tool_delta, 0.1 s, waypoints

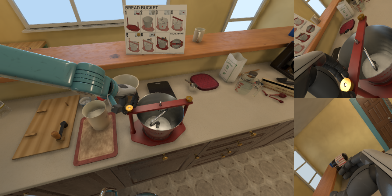R 483 60 355, 8 14 99, 100 0 -8, 40, tips 15 19 124, 21 74 125, 4 74 125. L -72 374 308, 0 100 -1, -57 -1 -82, 33, tips 16 -23 124, 24 -71 125, 6 -71 125. Base. Head 5 46. Camera 590, 0 72 70, 100 0 0

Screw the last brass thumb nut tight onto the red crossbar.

R500500500501500500500t500501500i500500500m500500500 L500498499501500446501t500500500i500500500m500500501 B500499500 E502500
